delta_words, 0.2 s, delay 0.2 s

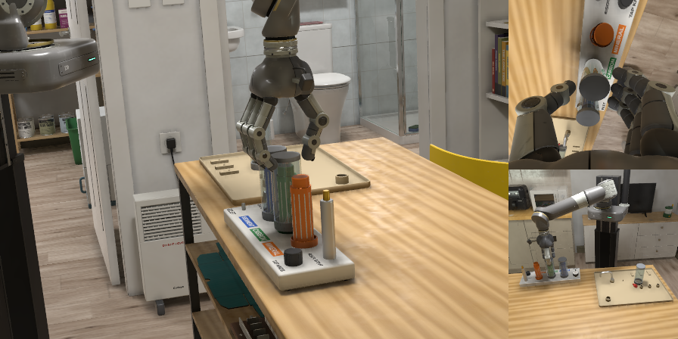R 31 356 1489, -1 100 -1, -93 -2 -37, 64, tips 0 -44 176, 30 41 178, 0 43 178, -30 41 178. Base. Camera 534, -2 25 97, 100 7 0

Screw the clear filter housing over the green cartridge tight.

R up 10 ccw 32 close 1t500500500i500500500m500499500r500500500 B500500500
